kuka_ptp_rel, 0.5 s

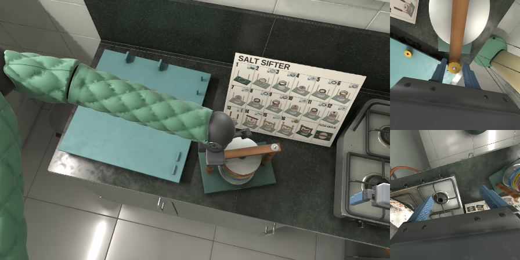R joints 102 82 -102 131 -89 89 -131, 548 -425 304, 0 0 -100, 0 100 0, 110. L joints 100 31 -112 120 88 -71 -167, 613 14 206, 1 0 -100, -97 -25 -1, 39. Torso joints 800. Camera 333 3 1088, 37 9 -93, 24 -97 0

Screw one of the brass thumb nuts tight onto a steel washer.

R: PTP_REL {A1 -0.30, A2 0.01, A3 -0.23, A4 0.00, A5 -0.38, A6 -0.38, A7 -0.01}
L: PTP_REL {A1 -0.84, A2 -0.06, A3 0.42, A4 -0.19, A5 -0.57, A6 -0.65, A7 44.20}
SET_torso({t1 4.2})
